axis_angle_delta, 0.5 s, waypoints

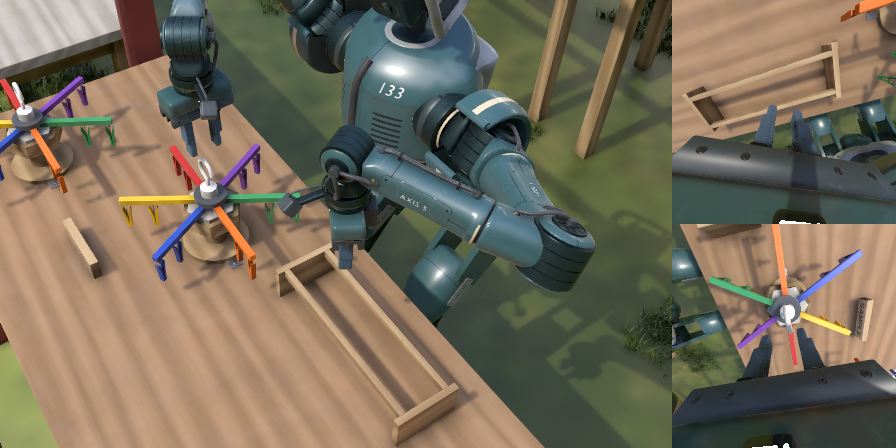R 418 -66 1011, -1 0 -100, 100 3 -1, 35. L 344 242 972, 0 -1 -100, -52 -85 0, 22. Base. Camera 809 874 1892, -39 -55 -74, -82 57 1

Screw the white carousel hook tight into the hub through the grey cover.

right position: -5.8 -5.8 4.2; rotation: -0.58 -0.81 -0.10 0.5
left position: 0.0 0.0 0.0
base: 0.0 0.0 0.0
